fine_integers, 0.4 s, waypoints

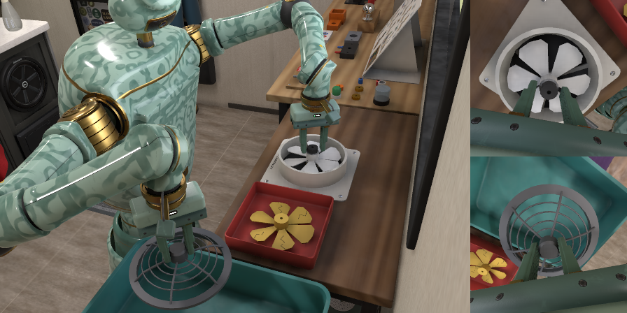R 401 -411 153, 1 0 -100, -72 -70 0, 31. L 515 76 70, 0 0 -100, -88 -48 0, 38. Base. Camera 725 -830 714, -35 73 -58, 92 39 -7
40077,-41059,15252,-28935,12212,-100,3051,51479,7611,6960,27041,-15945,-3,3823,0,0,0

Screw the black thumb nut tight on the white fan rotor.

40076,-41060,15271,-28933,12210,-102,5,51485,7631,6931,31326,-2521,-27,3823,0,12,0
